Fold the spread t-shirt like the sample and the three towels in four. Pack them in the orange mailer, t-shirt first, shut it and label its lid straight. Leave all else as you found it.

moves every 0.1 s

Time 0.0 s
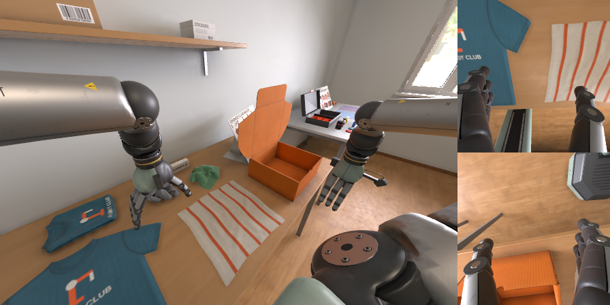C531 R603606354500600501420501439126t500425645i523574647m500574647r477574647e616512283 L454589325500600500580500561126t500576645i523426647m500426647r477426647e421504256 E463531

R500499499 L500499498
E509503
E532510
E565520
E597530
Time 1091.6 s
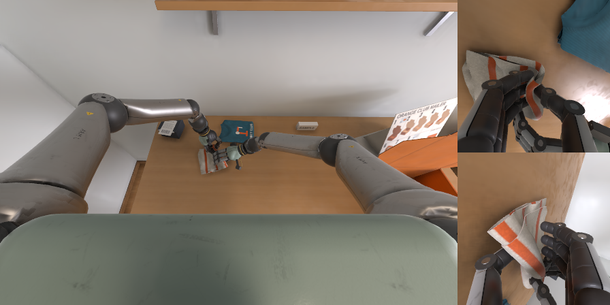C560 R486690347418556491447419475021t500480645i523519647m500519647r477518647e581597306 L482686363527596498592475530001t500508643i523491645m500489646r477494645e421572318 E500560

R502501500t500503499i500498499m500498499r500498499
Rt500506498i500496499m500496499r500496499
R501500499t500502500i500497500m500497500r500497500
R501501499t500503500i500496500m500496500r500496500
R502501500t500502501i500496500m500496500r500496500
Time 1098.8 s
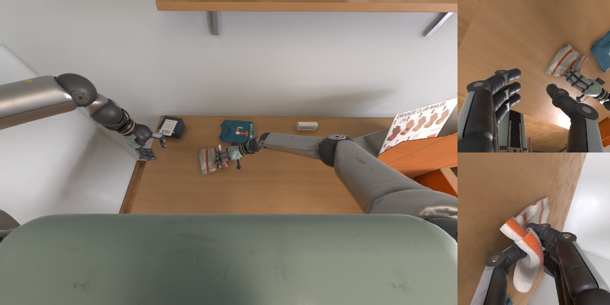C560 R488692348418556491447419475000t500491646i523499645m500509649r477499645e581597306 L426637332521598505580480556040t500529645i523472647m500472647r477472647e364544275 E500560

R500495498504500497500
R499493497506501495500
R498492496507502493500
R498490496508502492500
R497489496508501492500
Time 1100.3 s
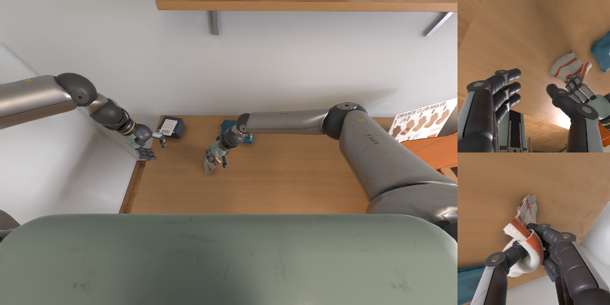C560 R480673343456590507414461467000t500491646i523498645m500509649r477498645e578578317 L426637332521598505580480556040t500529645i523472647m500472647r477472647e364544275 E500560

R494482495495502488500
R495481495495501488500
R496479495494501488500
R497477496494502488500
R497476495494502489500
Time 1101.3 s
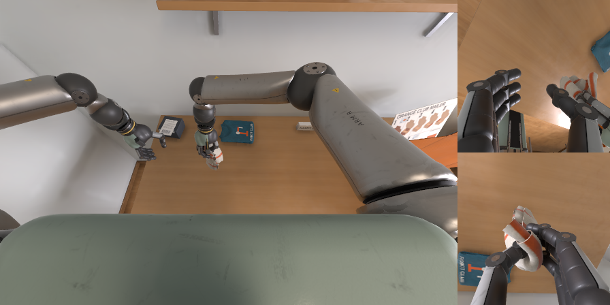C560 R477650338494599489403492478000t500491646i523498645m500509649r477498645e547556323 L426637332521598505580480556040t500529645i523472647m500472647r477472647e364544275 E500560

R509479491498502497500e499478501
R513481490498502498500e505478502
R515480489498502498500e507475501
R517481488498502498500e511475501
R518482488498503498500e512476500
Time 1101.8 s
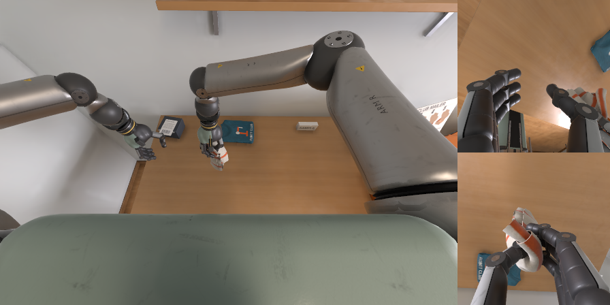C560 R484640333497599486402495482000t500491646i523498645m500509649r477498645e551543324 L426637332521598505580480556040t500529645i523472647m500472647r477472647e364544275 E500560

R520484488498503498500e512483499
R520484488498502498500e513487499
R520485489498502498500e514487499
R520487489498502498500e512483498
R519489489498502499500e514487498
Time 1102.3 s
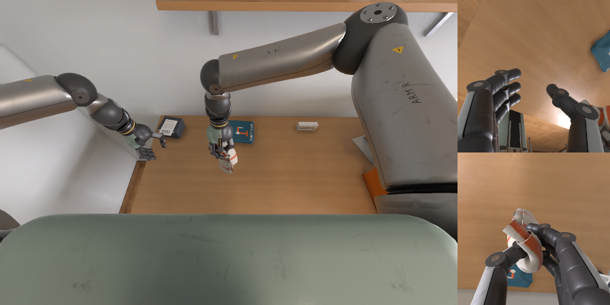C560 R494632327500599483401497487000t500492645i523498645m500509649r477498645e559533323 L426637332521598505580480556040t500529645i523472647m500472647r477472647e364544275 E500560

R519490489499502499500e516492498
R520490490499502499500e518494498
R522491490m500488495e521496498
R523491490499502500500e522496497
R523492489498502500500e520495496
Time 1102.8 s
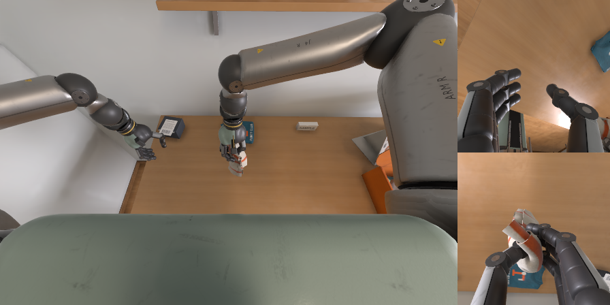C560 R505628322500598481400498491000t500492645i523498645m500510649r477498645e571530322 L426637332521598505580480556040t500529645i523472647m500472647r477472647e364544275 E500560

R522493489498502499500
R521494490
R519495492499501500500
R516497494499501500500
R512498495
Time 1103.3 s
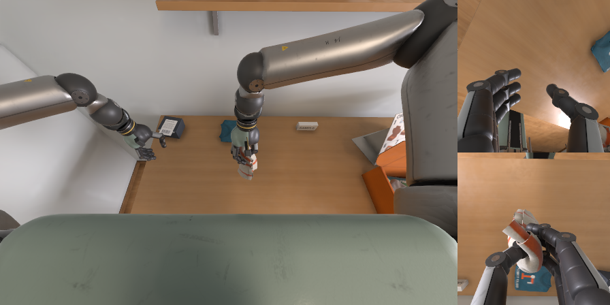C560 R514626318500598479400498493000t500492645i523498645m500510649r477498645e581528319 L426637332521598505580480556040t500529645i523472647m500472647r477472647e364544275 E500560

R507499496500501499500
hold
hold
R501499499
hold
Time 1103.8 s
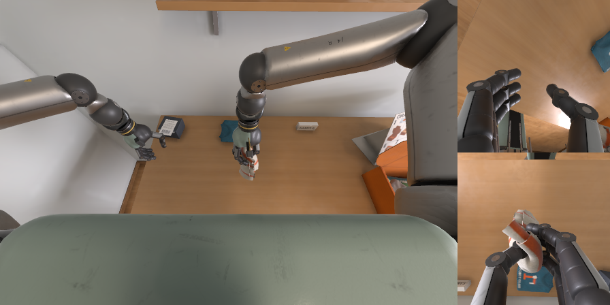C560 R515625317500598479400499494000t500492645i523498645m500510649r477498645e582528319 L426637332521598505580480556040t500529645i523472647m500472647r477472647e364544275 E500560

hold
R503500499
R503500499
hold
hold
hold
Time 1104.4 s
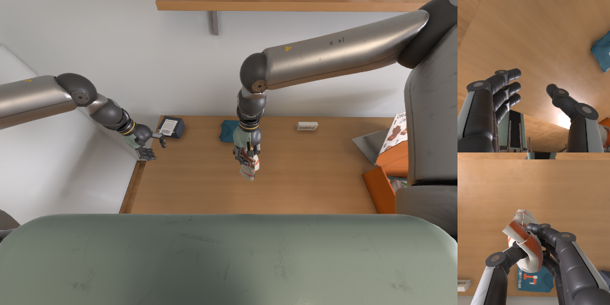C560 R516626317500598479400499494000t500492645i523498645m500510649r477498645e583528319 L426637332521598505580480556040t500529645i523472647m500472647r477472647e364544275 E500560

hold
hold
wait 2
B499496500
B497489500
R503499498 B495481500
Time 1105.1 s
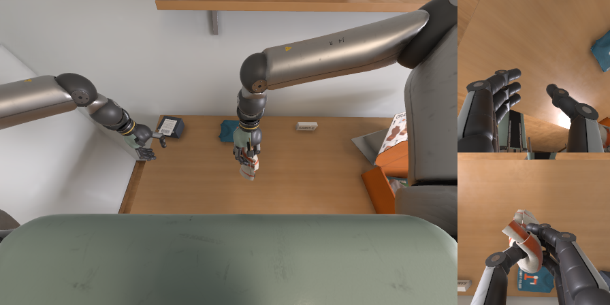C560 R516626317501598479400499494000t500492645i523498645m500510649r477498645e585528319 L426637332521598505580480556040t500529645i523472647m500472647r477472647e365544275 E500560

B493473500
B491465500
B489457500
B487451500
R501499499 B486446500
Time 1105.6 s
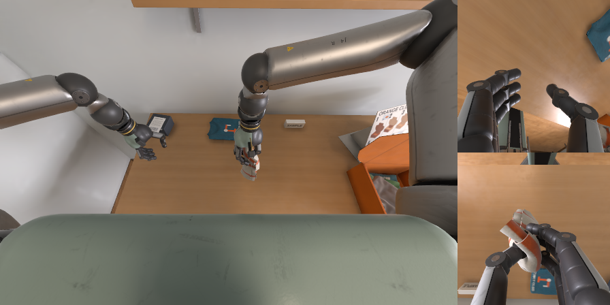C560 R517625317500598479400499494000t500492645i523498645m500510649r477498645e584528319 L426637332521598505580480556040t500529645i523472647m500472647r477472647e364544276 E500560

B485442500
B484438500
B483435500
B482434500
B482432500
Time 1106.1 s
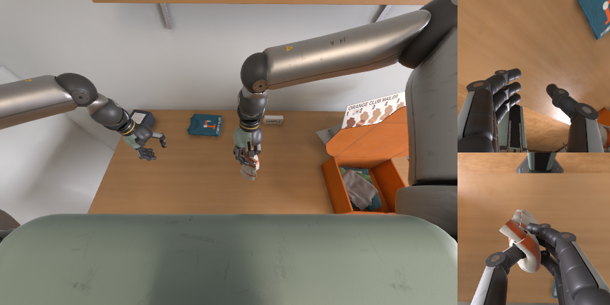C560 R516625317500598479400499494000t500492645i523498645m500510649r477498645e583528319 L426637332521598505580480556040t500529645i523472647m500472647r477472647e364544275 E500560

B483433500
B483434500
B483437500
B485440500
B486445500
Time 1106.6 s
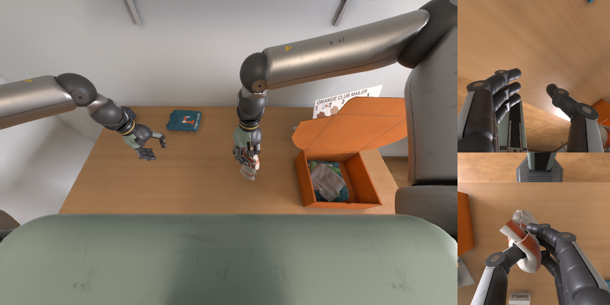C560 R516625317500598479400499494000t500492645i523498645m500510649r477498645e582528319 L425637332521598505580480556040t500529645i523472647m500472647r477472647e363544276 E500560

B487450500
B488457500
B490463500
B492470500
B495479500
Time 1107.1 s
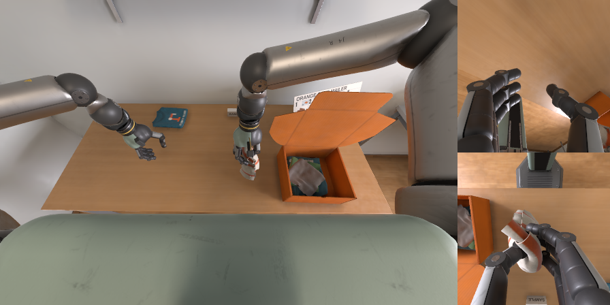C560 R515625317500598479400499494000t500492645i523498645m500510649r477498645e582528319 L425636332521598505580480556040t500529645i523472647m500472647r477472647e362544276 E500560

B497486500
hold
B500494500
B500487500
B500477501
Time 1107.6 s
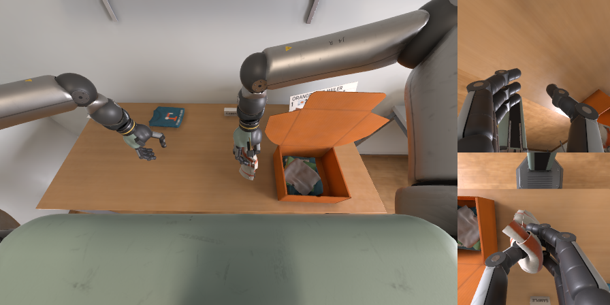C560 R516625317501598479400499494000t500492645i523498645m500510649r477498645e585528319 L426637332521598505580480556040t500529645i523472647m500472647r477472647e366544275 E500560

B500467500
B500457500
B500450500
B500444500
B500440500
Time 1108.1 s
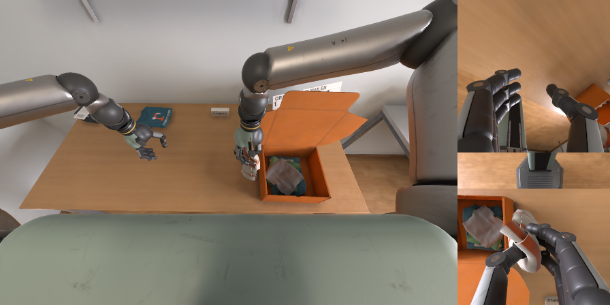C560 R516625317500598479400499494000t500492645i523498645m500510649r477498645e583528319 L426636332521598505580480556040t500529645i523472647m500472647r477472647e364544276 E500560

B500436500
B500434500
B500432500
B500433500
B500435500
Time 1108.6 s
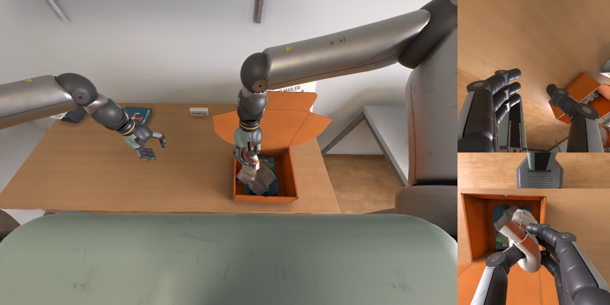C560 R516625317500598479400499494000t500492645i523498645m500510649r477498645e583528319 L426637332521598505580480556040t500529645i523472647m500472647r477472647e363544276 E500560

B500437500
B500442500
B500449500
B500456500
B500465500
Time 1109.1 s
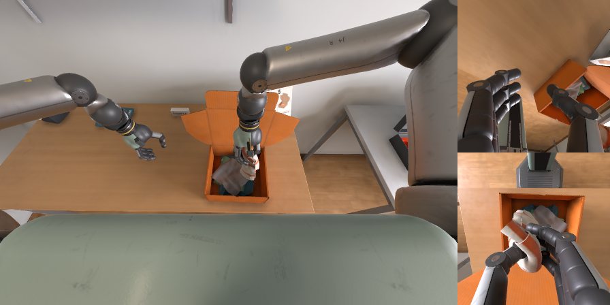C560 R515625317500598479400499494000t500492645i523498645m500510649r477498645e582528319 L425636332521598505580480556040t500529645i523472647m500472647r477472647e362544275 E500560

B500474500
B500484500
B500493500
hold
hold
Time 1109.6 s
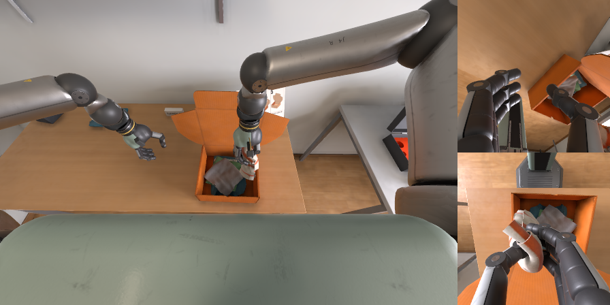C560 R516625317500598479400499494000t500492645i523498645m500510649r477498645e582528319 L425637332521598505580480556040t500529645i523472647m500472647r477472647e363544275 E500560

hold
hold
hold
hold
hold
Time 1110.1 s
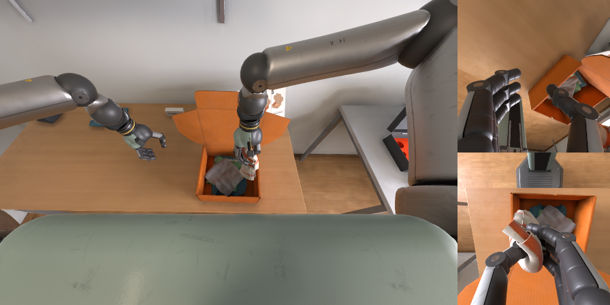C560 R516625317500598479400499494000t500492645i523498645m500510649r477498645e583528319 L426637332521598505580480556040t500529645i523472647m500472647r477472647e363544276 E500560

hold
hold
hold
hold
R502503500500497500500
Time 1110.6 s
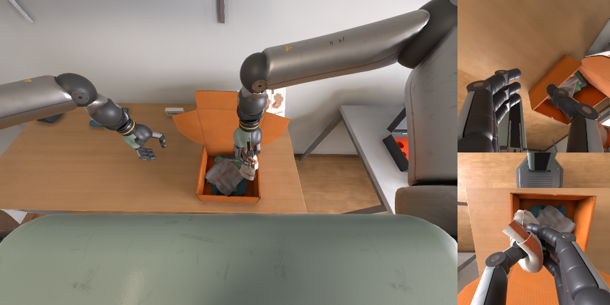C560 R516625317500598479400499494000t500492645i523498645m500510649r477498645e583528319 L426637332521598505580480556040t500529645i523472647m500472647r477472647e364544275 E500560

R503507502500494500500
R503511504500491500500
R503515505500488500500
R504518506501486499500
R504520506501486499500
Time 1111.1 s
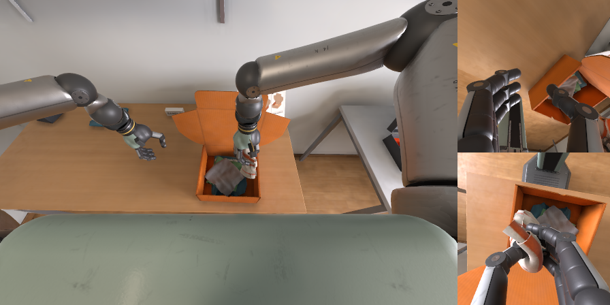C560 R517632320505598480403500475000t500492645i523498645m500510649r477498645e579531321 L426637332521598505580480556040t500529645i523472647m500472647r477472647e364544275 E500560

R505521505500487500500
R506522504500489500500
R505523503501491500500
R505523503501493500500
R505522503500494501500e493510502
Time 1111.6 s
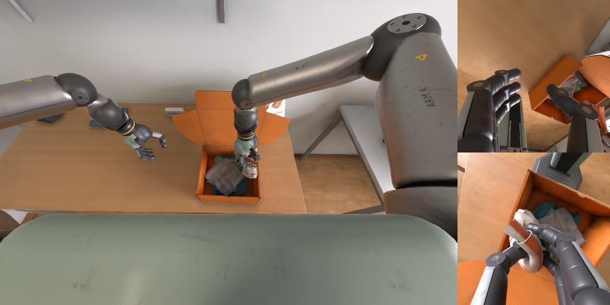C560 R519644323509598481409500458000t500492645i523498645m500510649r477498645e574537323 L426637332521598505580480556040t500529645i523472647m500472647r477472647e364544275 E500560

R505519502500495501500
R505515501501496500500
R503511499501497500500
R502505499
hold
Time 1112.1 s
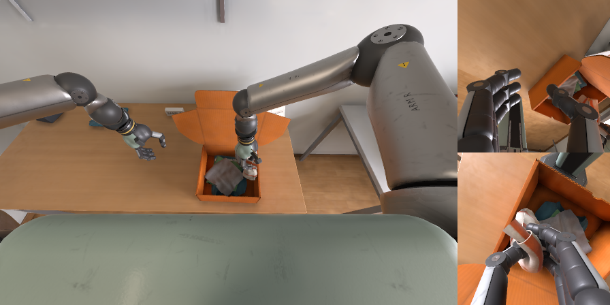C560 R521653324510598482413500451000t500492645i523498645m500510649r477498645e573540323 L426636332521598505580480556040t500529645i523472647m500472647r477472647e364544275 E500560

R501499499500500500500
hold
hold
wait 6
R501503499
R501507500
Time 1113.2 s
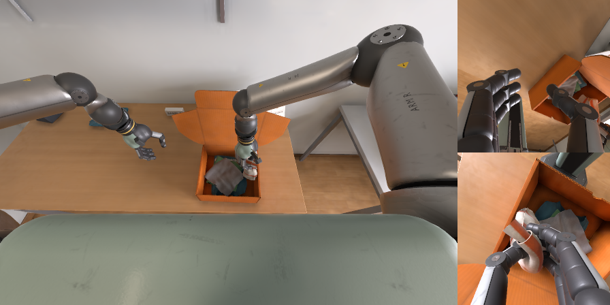C560 R521653324511598482413500451000t500492645i523498645m500510649r477498645e572540323 L426636332521598505580480556040t500529645i523472647m500472647r477472647e364544275 E500560

R501510500
R500512499
R499514499
R498515500
R496514499501500501500
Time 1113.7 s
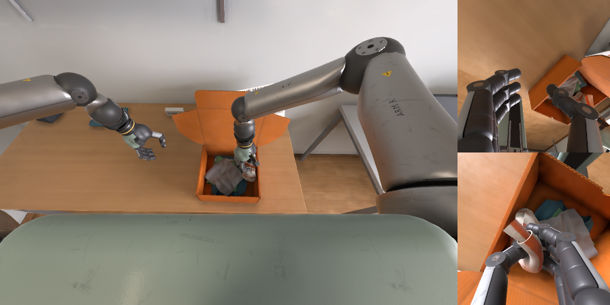C560 R521659325511598482413500450000t500492645i523498645m500510649r477498645e570546324 L426636332521598505580480556040t500529645i523472647m500472647r477472647e364544275 E500560

R494513499502500501500
R491513498502500501500
R489512498502500502500
R488511498503500503500
R488511498503500503500
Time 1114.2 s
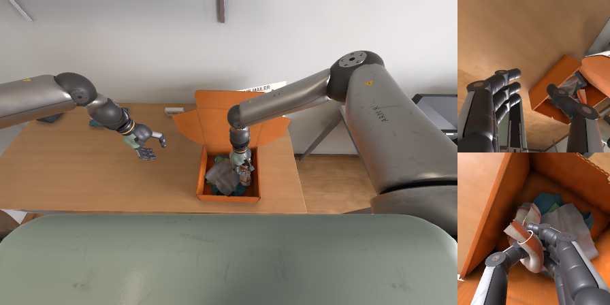C560 R515668325508599485413500450000t500492645i523498645m500510649r477498645e567551324 L426636332521598505580480556040t500529645i523472647m500472647r477472647e364544275 E500560

R488510498503500504500
R488510499504500504500
R489510499504500504500
R488509499503501504500e494507500
R488509499504502505500
